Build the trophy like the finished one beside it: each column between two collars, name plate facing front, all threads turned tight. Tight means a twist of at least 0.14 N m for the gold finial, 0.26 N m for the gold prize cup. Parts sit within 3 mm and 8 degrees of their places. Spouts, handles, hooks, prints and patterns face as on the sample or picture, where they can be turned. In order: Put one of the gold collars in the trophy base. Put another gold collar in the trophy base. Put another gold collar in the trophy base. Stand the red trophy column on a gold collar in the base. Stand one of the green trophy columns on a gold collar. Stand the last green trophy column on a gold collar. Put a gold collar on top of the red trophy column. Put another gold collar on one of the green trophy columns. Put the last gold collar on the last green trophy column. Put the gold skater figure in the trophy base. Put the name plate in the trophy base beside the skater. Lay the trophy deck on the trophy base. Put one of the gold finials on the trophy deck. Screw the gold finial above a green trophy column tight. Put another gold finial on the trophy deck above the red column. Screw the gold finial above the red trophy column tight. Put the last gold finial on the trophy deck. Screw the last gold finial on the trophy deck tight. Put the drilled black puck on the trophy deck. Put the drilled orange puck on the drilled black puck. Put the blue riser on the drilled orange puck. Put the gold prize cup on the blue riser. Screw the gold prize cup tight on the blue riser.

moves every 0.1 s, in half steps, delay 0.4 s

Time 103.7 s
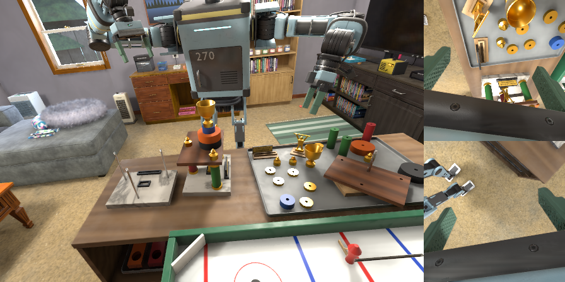C532 R424530464520596483441498419110e361509520 L576579413469594484476476406110e636522487

L491486468484540475500e473464469
L499486471486538473500e474462473
L501484472486534473500e475462478
L505484472488530476500e475464480
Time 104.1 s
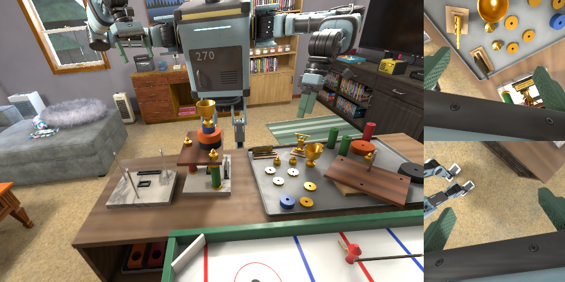C532 R424531464520596483441498419110e361509520 L570579406481596481441473424110e629517477

L509480473490528476500e478464484
L510478475492524476500e478464486
L510480477492520478500e483470491
L510478479493518483500e485474493
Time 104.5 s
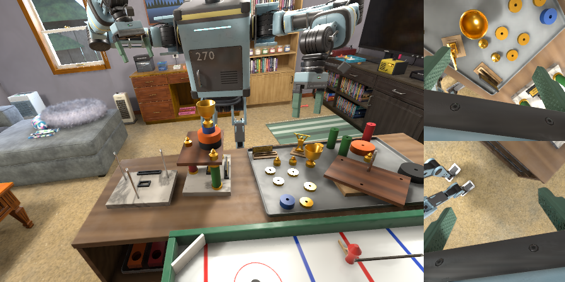C532 R424530464520596483441498419110e361509520 L570576399493596474418480446110e624509471

L511486484494516485500e489478496
L511484486494512487500e490482496
L508488489496508489500e492486497
L505492493499506494500e494488499
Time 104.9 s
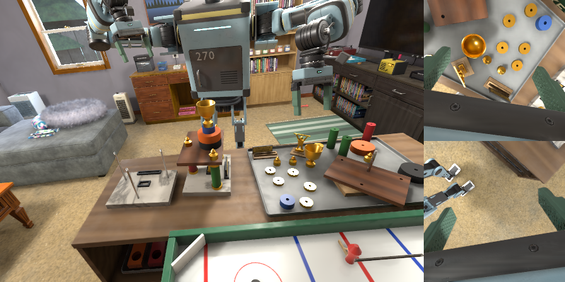C532 R424530464520596483441498419110e361509520 L572571394504595468408492463110e619502468

L503494496499504496500
hold
hold
hold
